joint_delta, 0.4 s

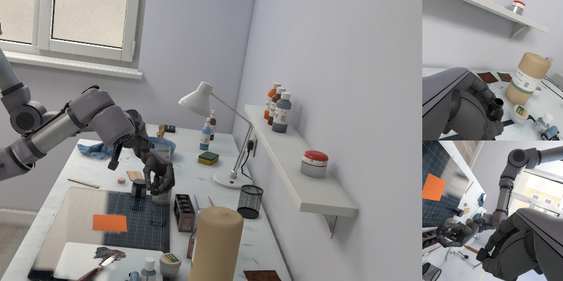R joints 27 7 106 75 -94 -125, 576 -91 344, 72 59 -37, -66 75 -6, 8, tips 15 35 124, 22 60 125, 5 56 125, -12 43 56, -28 40 51. L joints 27 -4 74 48 -65 6, 624 53 170, -10 -80 -60, -99 13 0, 19, tips 14 -31 124, 22 -64 125, 5 -66 125, -12 -43 56, -28 -39 51. Torso joints 700. Base. Camera 585 -1392 767, 12 95 -29, 99 -8 15

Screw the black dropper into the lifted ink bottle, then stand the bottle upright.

R569387408389386445492t503514495i499489496m500497499r500499501l500499500 L582490450547353428485t505466485i499517494m500517493r500501501l500500500
